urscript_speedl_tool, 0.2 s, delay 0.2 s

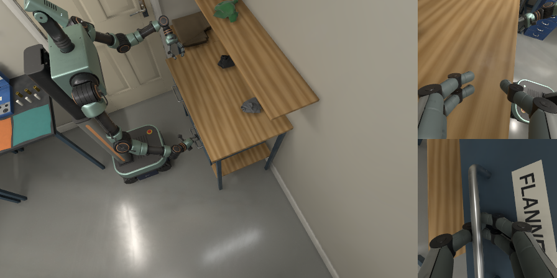R -174 1471 734, 52 52 67, 56 -81 19, 0, tips 0 -11 144, 12 -4 142, -12 -7 140. L -291 1238 1264, 34 68 -65, -82 -12 -56, 39, tips 0 28 145, 12 -28 146, -12 -27 147. Base. Camera 2148, -6 90 44, 100 6 0

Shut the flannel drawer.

speedl(in_tool([-0.001, 0.002, 0.003, 0.00, 0.00, 0.00]), a=5) # right
rq_move(255) # right
set_thumb([0.000, 0.000, 0.000]) # right
set_index([0.000, 0.000, 0.000]) # right
set_middle([0.000, 0.000, 0.000]) # right
speedl(in_tool([0.000, 0.000, 0.000, 0.00, 0.00, 0.00]), a=5) # left
rq_move(177) # left
set_thumb([0.000, 0.000, 0.000]) # left
set_index([0.000, 0.000, 0.000]) # left
set_middle([0.000, 0.000, 0.000]) # left
set_base([0.000, 0.000, 0.00])
